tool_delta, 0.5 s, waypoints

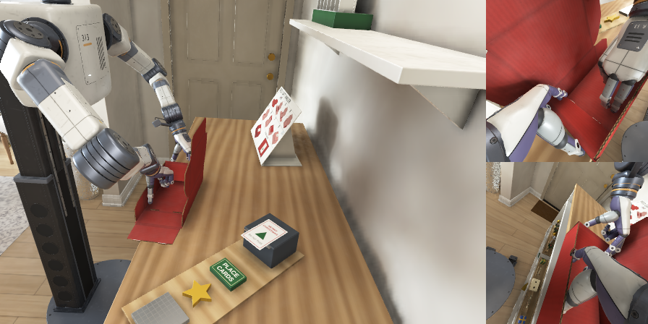R -275 639 952, 0 100 0, 23 0 97, 96, tips 15 -11 123, 23 104 125, 6 106 127, -10 40 67, -22 40 60. L -203 607 1082, -13 98 -16, -85 -3 52, 96, tips 15 12 122, 24 -105 124, 5 -107 125, -10 -40 66, -21 -39 60. Camera 1485, 3 46 89, 100 -6 0

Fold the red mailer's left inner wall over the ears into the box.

R512551503501500499500t500499500i500502499m500500499r500500500l500500499 L499501495511501501499t502499500i500499499m499501501r499499501l500500499
